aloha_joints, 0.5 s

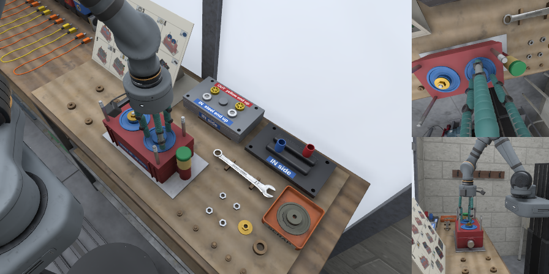R joints -59 87 25 126 -9 34 -65, 405 -3 981, 0 -1 -100, 50 -87 1, 52. Torso joints 838. Base. Camera 155 -365 1560, 46 37 -81, 65 -76 2
[-1.033, 1.511, 0.429, 2.200, -0.157, 0.586, -1.142, 0.40, 0.838, 0.000, 0.000, 0.000]

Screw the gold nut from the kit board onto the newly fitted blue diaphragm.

[-0.910, 1.456, 0.216, 2.117, -0.250, 0.933, -1.302, 0.37, 0.838, 0.000, 0.000, 0.000]
